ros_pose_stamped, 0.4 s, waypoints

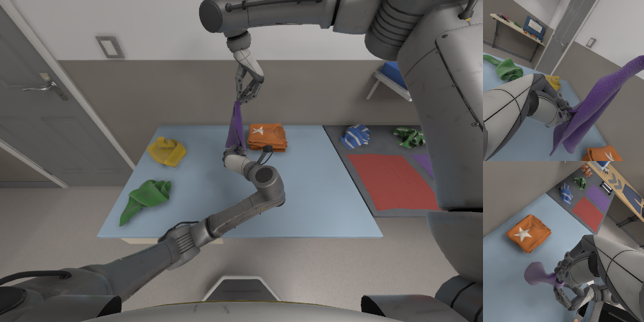R 669 1 1131, -2 38 -93, 4 -93 -38, 0, tips 18 47 134, 27 55 136, 5 53 135, -11 52 132. L 599 18 954, 93 -7 -37, -7 -100 0, 0, tips 17 -42 135, 26 -54 136, 9 -55 136, -12 -51 131. Base. Head 0 48. Camera 135 0 1398, 67 0 -75, 0 -100 0
right_pose: {position: {x: 0.6687, y: 0.0012, z: 1.1312}, orientation: {x: -0.981, y: -0.019, z: 0.005, w: 0.192}}
right_gripper: {position: 0.0000}
right_thumb: {thumb_x: 0.0180, thumb_y: 0.0471, thumb_z: 0.1339}
right_index: {index_x: 0.0266, index_y: 0.0545, index_z: 0.1358}
right_middle: {middle_x: 0.0051, middle_y: 0.0532, middle_z: 0.1348}
right_ring: {ring_x: -0.0113, ring_y: 0.0517, ring_z: 0.1315}
left_pose: {position: {x: 0.5993, y: 0.0175, z: 0.9537}, orientation: {x: 0.828, y: -0.030, z: 0.559, w: 0.020}}
left_gripper: {position: 0.0000}
left_thumb: {thumb_x: 0.0171, thumb_y: -0.0421, thumb_z: 0.1350}
left_index: {index_x: 0.0257, index_y: -0.0543, index_z: 0.1358}
left_middle: {middle_x: 0.0091, middle_y: -0.0545, middle_z: 0.1364}
left_ring: {ring_x: -0.0116, ring_y: -0.0514, ring_z: 0.1312}
base: {forward: 0.0000, left: 0.0000, turn_left: 0.000}
head: {pan: -0.001, tilt: 0.837}

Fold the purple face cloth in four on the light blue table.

right_pose: {position: {x: 0.6687, y: 0.0013, z: 1.1312}, orientation: {x: -0.981, y: -0.018, z: 0.005, w: 0.192}}
right_thumb: {thumb_x: 0.0229, thumb_y: 0.0848, thumb_z: 0.1110}
right_index: {index_x: 0.0190, index_y: 0.0296, index_z: 0.1227}
right_middle: {middle_x: 0.0053, middle_y: 0.0418, middle_z: 0.1283}
right_ring: {ring_x: -0.0114, ring_y: 0.0522, ring_z: 0.1315}
left_pose: {position: {x: 0.5913, y: 0.0275, z: 0.9597}, orientation: {x: 0.831, y: -0.047, z: 0.554, w: 0.031}}
left_thumb: {thumb_x: 0.0233, thumb_y: -0.0864, thumb_z: 0.1103}
left_index: {index_x: 0.0180, index_y: -0.0292, index_z: 0.1232}
left_middle: {middle_x: 0.0047, middle_y: -0.0391, middle_z: 0.1277}
left_ring: {ring_x: -0.0116, ring_y: -0.0522, ring_z: 0.1312}
base: {forward: -0.0004, left: 0.0005, turn_left: 0.000}
